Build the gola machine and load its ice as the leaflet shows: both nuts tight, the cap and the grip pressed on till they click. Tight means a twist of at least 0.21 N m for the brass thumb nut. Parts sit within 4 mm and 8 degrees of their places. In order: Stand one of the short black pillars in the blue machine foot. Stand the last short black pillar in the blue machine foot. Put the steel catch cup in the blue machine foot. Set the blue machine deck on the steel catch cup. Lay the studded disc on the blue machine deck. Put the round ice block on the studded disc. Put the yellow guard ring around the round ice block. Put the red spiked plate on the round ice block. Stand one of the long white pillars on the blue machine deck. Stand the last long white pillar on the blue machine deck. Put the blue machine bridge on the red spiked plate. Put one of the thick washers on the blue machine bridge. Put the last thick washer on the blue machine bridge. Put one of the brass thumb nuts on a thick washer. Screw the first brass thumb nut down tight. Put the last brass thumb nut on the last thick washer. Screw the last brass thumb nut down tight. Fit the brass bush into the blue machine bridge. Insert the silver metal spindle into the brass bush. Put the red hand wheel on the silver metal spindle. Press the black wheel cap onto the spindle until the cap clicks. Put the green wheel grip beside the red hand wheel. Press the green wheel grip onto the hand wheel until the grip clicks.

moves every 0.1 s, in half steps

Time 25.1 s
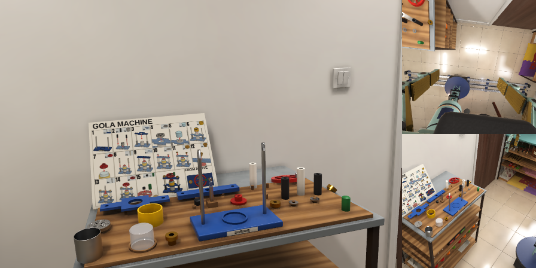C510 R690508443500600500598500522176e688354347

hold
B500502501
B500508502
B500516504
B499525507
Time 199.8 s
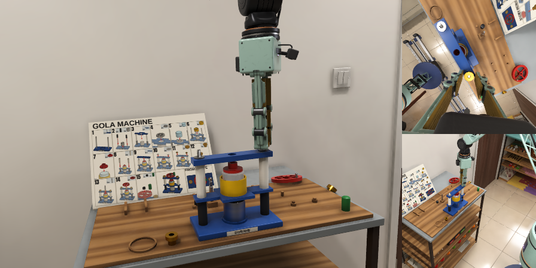C510 R536539436500600500531500595040e553375350

R500500500500420500500
R500500500500422500500
R500500500500420500500
R500500500500420500500
R500500500500420500500
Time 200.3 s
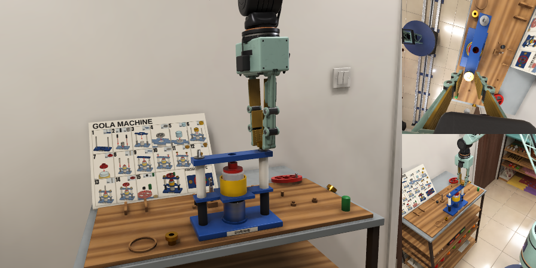C510 R536539436500600500457500590040e553375350

R500500500500420500500
R500500500500420500500
R500500500500420500500
R500500500500420500500
R500500500500420500500
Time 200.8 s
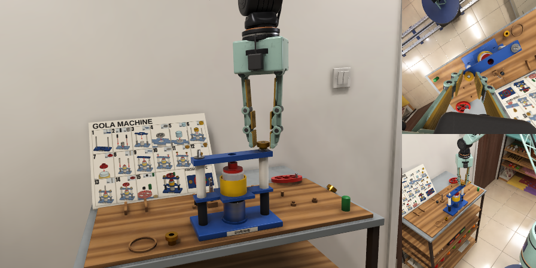C510 R536539436500600500406500535040e553375350

R500500500500436500500
R500500500500468500500
R500500500500492500500
hold
R500500500500500500480
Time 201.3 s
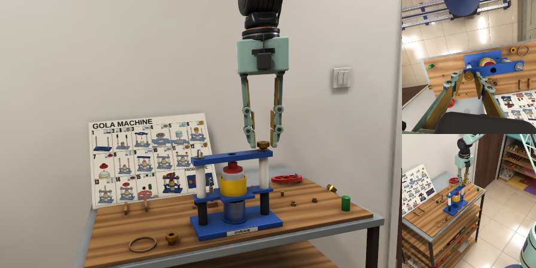C510 R536538436500600500400500506040e553375350

hold
hold
hold
hold
hold
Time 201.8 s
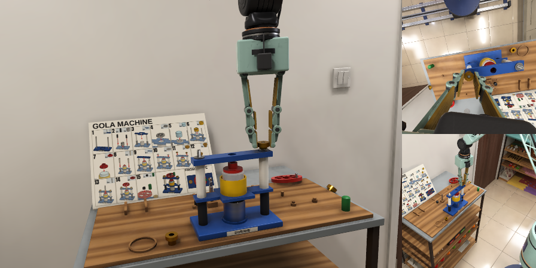C510 R536539436500600500400500506030e553375350

hold
hold
R500500500500534500500
R500500500500568500500
R500500500500580500500
R500500500500580500500
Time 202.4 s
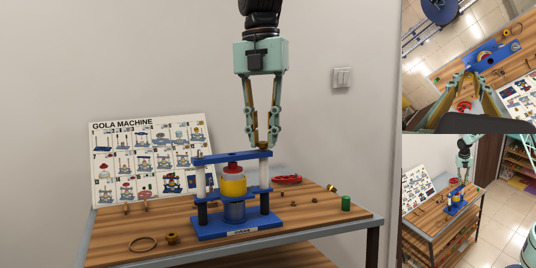C510 R536539436500600500410500545030e553375350

R500500500500582500500
R500500500500580500500
R500500500500580500500
R500500500500580500500
R500500500500580500500
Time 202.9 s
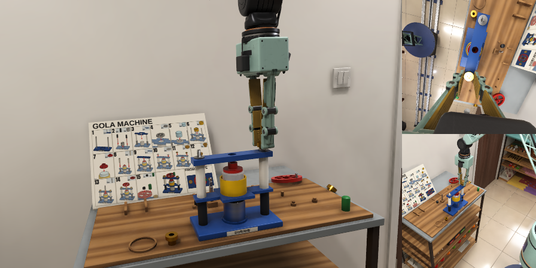C510 R536539436500600500474500596030e553375350

R500500500500580500500
R500500500500580500500
R500500500500580500500
R500500500500580500500
R500500500500580500500
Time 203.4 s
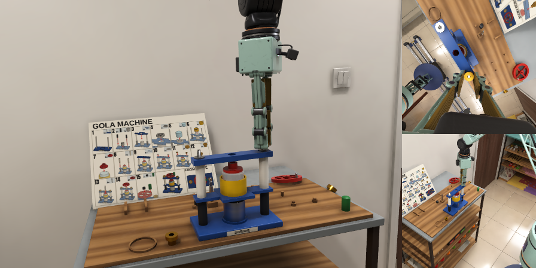C510 R536539436500600500547500588030e553375350

R500500500500580500500
R500500500500580500500
R500500500500580500500
R500500500500580500500
R500500500500580500500
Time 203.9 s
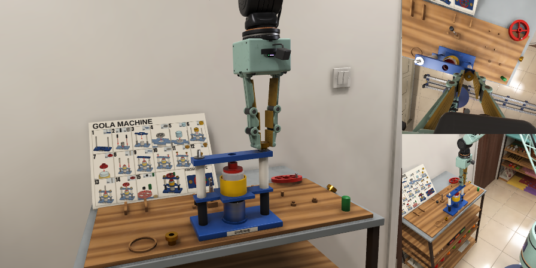C510 R536539436500600500595500531030e553375350

R500500500500580500500
R500500500500582500500
R500500500500580500500
R500500500500580500500
R500500500500580500500
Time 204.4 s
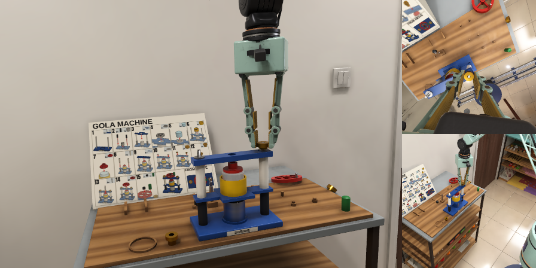C510 R536539436500600500590500457030e553375350

R500500500500580500500
R500500500500580500500
R500500500500580500500
R500500500500580500500
R500500500500580500500
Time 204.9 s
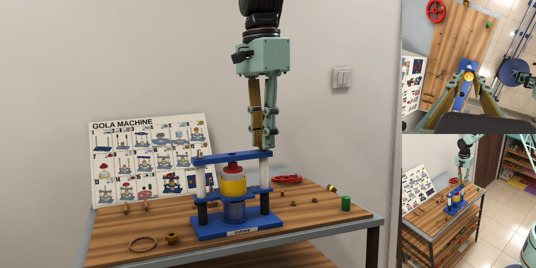C510 R536539436500600500535500406030e553375350

R500500500500580500500
R500500500500580500500
R500500500500580500500
R500500500500580500500
R500500500500580500500
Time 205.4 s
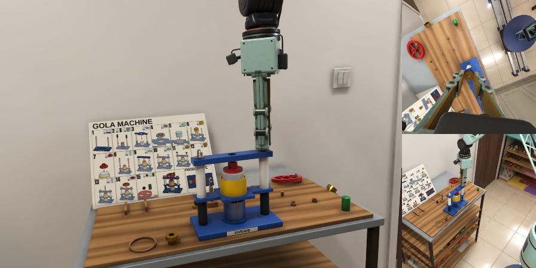C510 R536539436500600500461500408030e553375350

R500500500500580500500
R500500500500580500500
R500500500500580500500
R500500500500570500510
R500500500500540500500
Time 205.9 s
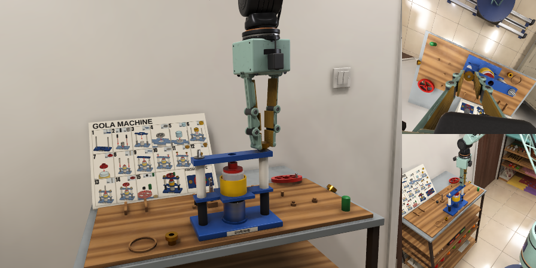C510 R536539436500600500411500454038e553375350

hold
hold
R500500500500490500500
R500500500500460500500
R500500500500432500500
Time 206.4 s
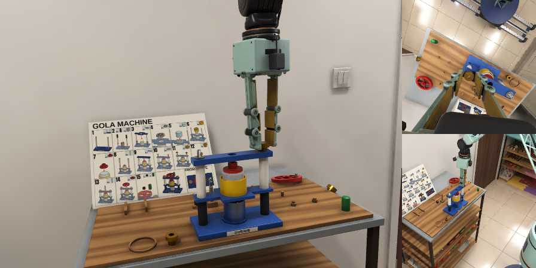C510 R536539436500600500421500439041e553375350

R500500500500420500500
R500500500500418500500
R500500500500418500500
R500500500500420500500
R500500500500420500500
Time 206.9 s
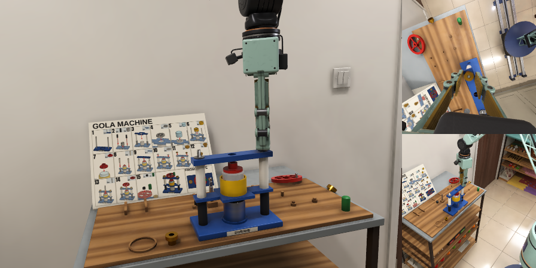C510 R536539436500600500478500402041e553375350

R500500500500420500500
R500500500500420500500
R500500500500420500500
R500500500498420499500
R500500500498420499500
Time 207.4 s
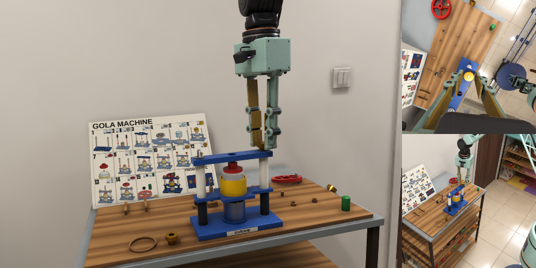C510 R536539436500600500558500419041e553375350

R499500502500420500500
R500500500500420500500
R500500500500420500500
R500500500500420500500
R501500498500420500500
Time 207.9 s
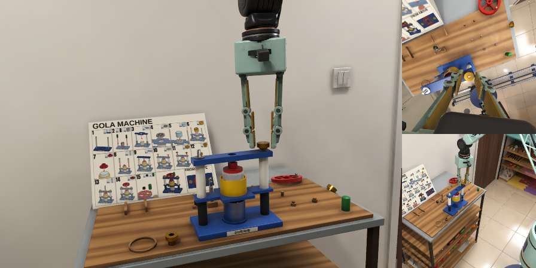C510 R536539436500600500598500481041e553375350

R500500500500420500500
R500500500500420500500
R500500500500420500500
R500500500500420500500
R500500500500420500500
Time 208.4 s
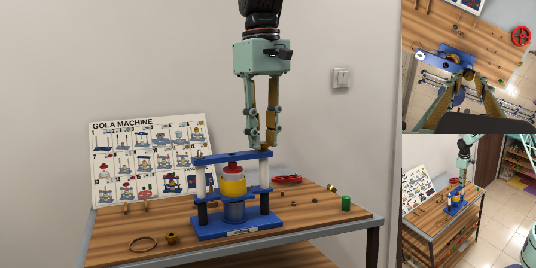C510 R536539436500600500584500554041e553375350

R500500500500420500500
R500500500500420500500
R500500500500420500500
R500500500500422500500
R500500500500422500500
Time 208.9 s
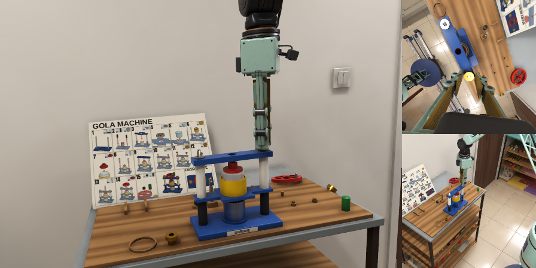C510 R536539436500600500531500595041e553375350

R500500500500420500500
R500500500500418500500
R500500500500420500500
R500500500500420500500
R500500500500420500500
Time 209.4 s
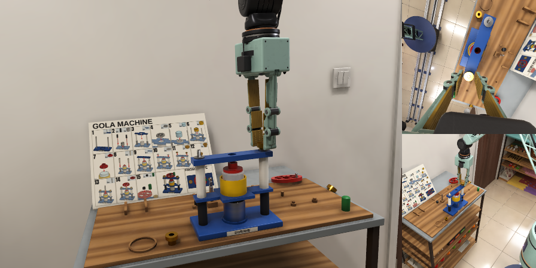C510 R536539436500600500457500590041e553375350

R500500500500420500500
R500500500500420500500
R500500500500420500500
R500500500500420500500
R500500500500420500500
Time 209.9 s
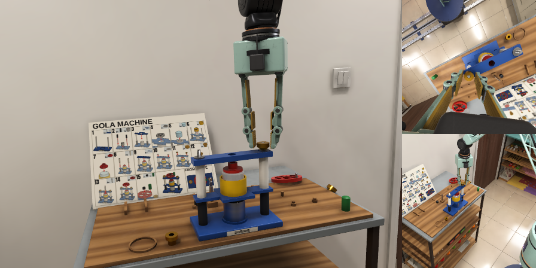C510 R536539436500600500406500535041e553375350

R500500500500436500500
R500500500500468500500
R500500500500492500500
hold
R500500500500500500480
R500500500
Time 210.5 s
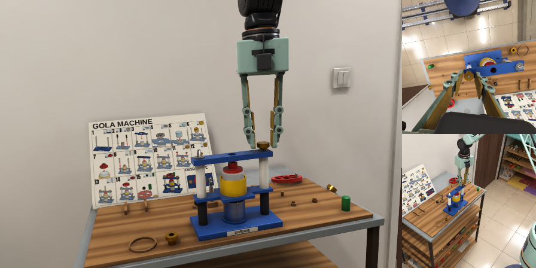C510 R536539436500600500400500506041e553375350

hold
hold
hold
hold
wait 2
R500500500500534500500
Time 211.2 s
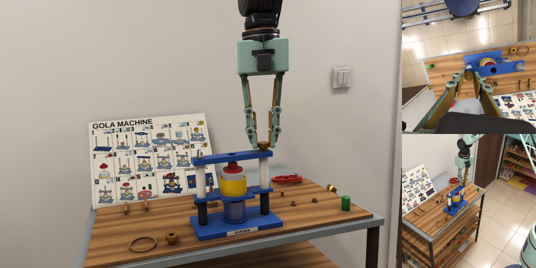C510 R536539436500600500400500506031e553375350

R500500500500568500500
R500500500500582500500
R500500500500580500500
R500500500500580500500
R500500500500580500500
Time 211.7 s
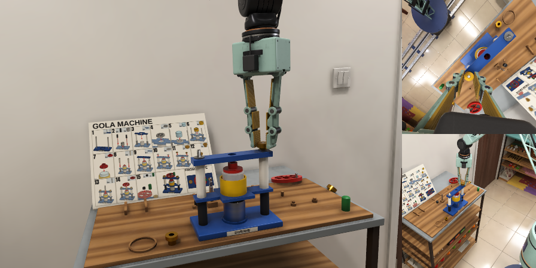C510 R536539436500600500428500570031e553375350

R500500500500580500500
R500500500500580500500
R500500500500580500500
R500500500500580500500
R500500500500580500500
